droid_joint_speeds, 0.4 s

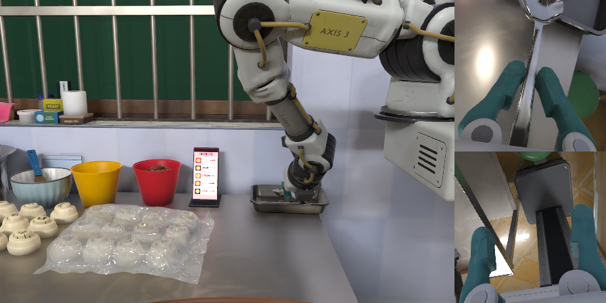R joints -34 18 -5 107 2 55 29, 401 22 319, 0 0 -100, 0 -100 0, 72. L joints 110 75 35 144 -24 -37 108, 305 335 103, 74 11 -67, 13 -99 -1, 10. Torso joints 769. Camera -552 437 388, 97 6 -22, 6 -100 0

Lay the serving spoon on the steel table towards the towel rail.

[-0.01, 0.01, 0.00, 0.00, 0.00, -0.01, 0.01, 0.00, 0.26, 0.11, -0.61, -0.04, -0.98, -0.45, 0.57, 0.89, 0.004]
